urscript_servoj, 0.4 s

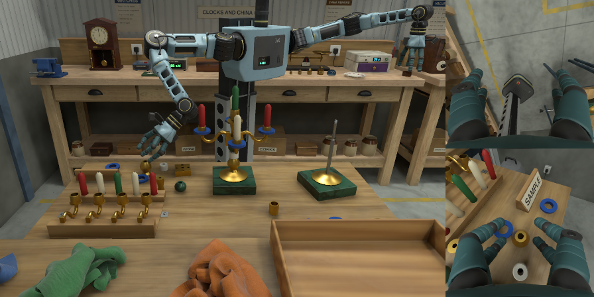R joints 75 117 -118 118 -153 76 39, 167 -664 85, -16 -74 -66, -98 21 0, 45, tips 19 -31 131, 19 31 131, -19 31 131, -19 -32 131. L joints 119 54 -112 56 -77 100 -47, 535 472 331, 0 0 -100, 69 -73 0, 112, tips 19 66 131, 19 -66 131, -19 -66 131, -19 66 131. Torso joints 684. Base. Camera 1147 -1086 574, -71 57 -42, 62 79 1
servoj([1.3170, 2.0482, -2.0520, 2.0602, -2.6736, 1.3274, 0.6854]) # right
rq_move(152) # right
set_thumb([0.019, -0.031, 0.131]) # right
set_index([0.019, 0.031, 0.131]) # right
set_middle([-0.019, 0.031, 0.131]) # right
set_ring([-0.019, -0.032, 0.131]) # right
servoj([2.0714, 0.9432, -1.9572, 0.9728, -1.3522, 1.7520, -0.8194]) # left
rq_move(0) # left
set_thumb([0.019, 0.066, 0.131]) # left
set_index([0.019, -0.066, 0.131]) # left
set_middle([-0.019, -0.066, 0.131]) # left
set_ring([-0.019, 0.066, 0.131]) # left
set_torso([0.684])
set_base([0.000, 0.000, 0.0000])

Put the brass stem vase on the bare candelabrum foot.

servoj([1.3156, 2.0103, -2.0874, 2.0276, -2.6826, 1.3086, 0.7239]) # right
rq_move(151) # right
set_thumb([0.019, -0.030, 0.131]) # right
set_ring([-0.019, -0.031, 0.132]) # right
servoj([2.0711, 0.9424, -1.9572, 0.9719, -1.3520, 1.7521, -0.8194]) # left
set_base([0.000, 0.000, 0.0001])
